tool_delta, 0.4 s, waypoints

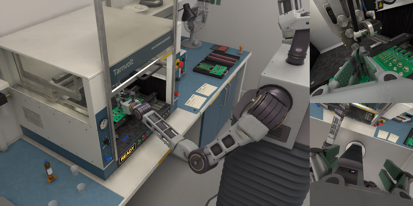R 241 376 1264, 0 100 0, 54 0 84, 112. L -204 923 1319, -61 26 75, 77 -1 63, 2. Camera 1117, 0 58 82, 100 1 0

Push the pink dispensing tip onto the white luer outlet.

R499500500 L504501499500502501516
